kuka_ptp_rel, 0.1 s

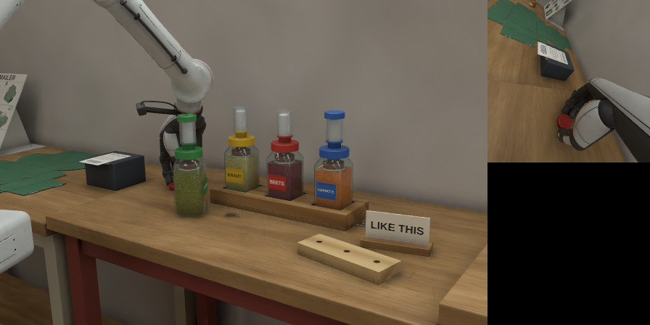R joints 26 39 95 44 46 -115, 677 -157 22, 1 0 -100, 82 57 1, 35, tips 22 35 177, 34 91 178, 9 91 178, -14 57 93, -30 56 85. Torso joints 517. Base. Camera -568 -695 393, 93 27 -24, 27 -96 -3

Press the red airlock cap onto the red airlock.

GRIP(18.2)
